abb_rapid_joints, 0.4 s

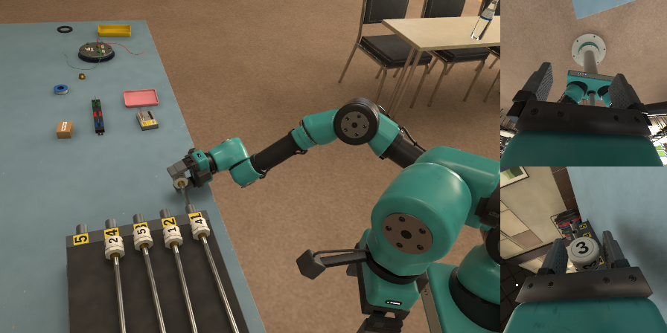R joints 18 61 74 -78 -44 -54, 893 -346 67, 79 57 -23, -23 -6 -97, 58. L joints -27 12 99 -18 79 32, 500 175 409, 0 0 -100, 0 -100 0, 94. Camera 688 477 896, 0 -75 -67, -99 -10 11
T_ROB_R: MoveAbsJ [18.3,60.7,74.3,-78.1,-44.0,-53.7], vmax, fine, tool0;
T_ROB_R: g_MoveTo 58.2;
T_ROB_L: MoveAbsJ [-27.3,12.1,99.4,-18.1,78.6,32.4], vmax, fine, tool0;
T_ROB_L: g_MoveTo 94.0;

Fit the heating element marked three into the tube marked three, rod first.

T_ROB_R: MoveAbsJ [12.7,56.4,87.9,-54.0,-45.4,-75.2], vmax, fine, tool0;
T_ROB_R: g_MoveTo 57.2;
